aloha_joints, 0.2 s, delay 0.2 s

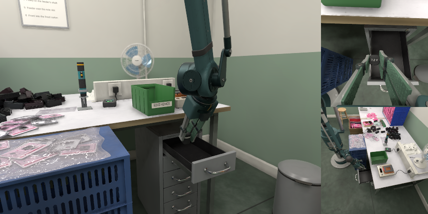R joints -27 46 157 28 75 114, 693 499 165, 2 52 -85, 100 -1 2, 32. Torso joints 87. Camera 246 -167 467, 42 88 -22, 90 -44 -2
[-0.478, 0.810, 2.746, 0.491, 1.310, 1.989, 0.19, 0.087]

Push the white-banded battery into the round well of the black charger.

[-0.507, 0.688, 2.792, 0.618, 1.250, 1.975, 0.14, 0.087]
